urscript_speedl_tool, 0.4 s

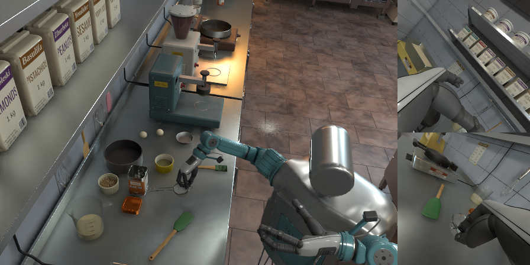R 27 1151 1036, -6 98 -21, -82 -17 -55, 1, tips 15 36 124, 21 50 125, 4 53 125. L 239 664 515, -64 -1 76, 76 -7 64, 96, tips 15 12 123, 21 -106 124, 4 -106 125. Camera 1227, 4 63 77, 100 -7 0

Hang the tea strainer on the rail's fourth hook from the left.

speedl(in_tool([0.007, 0.112, -0.074, -0.08, -0.14, -0.37]), a=5) # right
rq_move(255) # right
set_thumb([0.000, 0.000, 0.000]) # right
set_index([0.000, 0.000, 0.000]) # right
set_middle([0.000, 0.000, 0.000]) # right
speedl(in_tool([0.000, 0.000, 0.000, 0.00, 0.00, 0.00]), a=5) # left
rq_move(0) # left
set_thumb([0.000, 0.000, 0.000]) # left
set_index([0.000, 0.000, 0.000]) # left
set_middle([0.000, 0.000, 0.000]) # left
